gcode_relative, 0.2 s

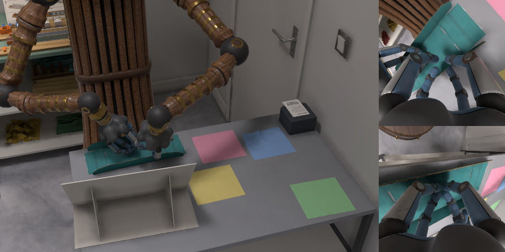R 461 -20 24, 1 48 -88, 72 61 34, 11, tips 0 -15 178, 16 0 179, 0 16 179, -16 1 179. L 538 56 77, -50 -1 -86, -2 100 0, 30, tips 0 24 178, 25 0 178, 0 -25 179, -30 1 182. Base. Camera 1927 -187 1296, -75 21 -62, 28 96 -1

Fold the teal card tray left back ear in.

T1 G91 G1 X0.0 Y0.0 Z0.0 A0.0 B0.0 C0.0 S33.7
T1 M100 (thumb) 0.0 1.8 -0.4
T1 M100 (ring) 0.0 -1.1 0.0
T2 G91 G1 X0.0 Y0.0 Z0.0 A0.0 B0.0 C0.0 S29.6
T2 M100 (ring) 5.5 -1.1 -3.1
